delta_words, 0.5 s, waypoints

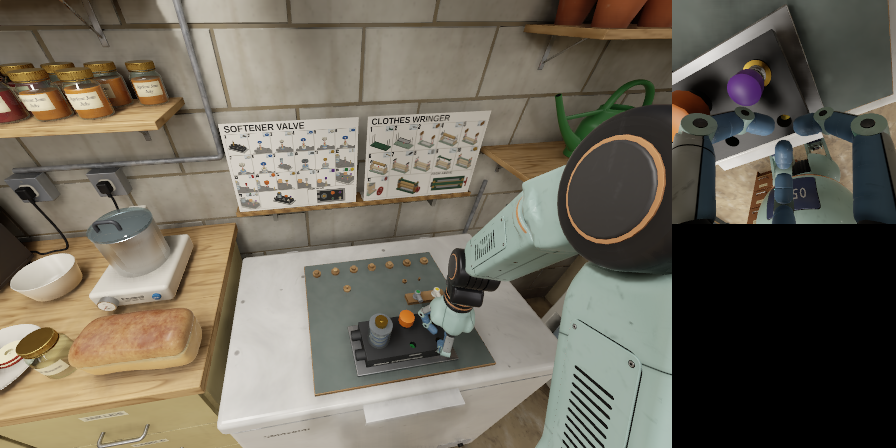R 256 628 330, 0 100 0, 69 0 -72, 21, tips 0 -19 133, 16 10 132, -16 9 133. Base. Camera 704, 0 63 78, 100 0 0

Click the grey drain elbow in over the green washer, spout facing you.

R left 1 up 48 away 12 cw 13 open 1t500500500i500500500m499500500 B500500500
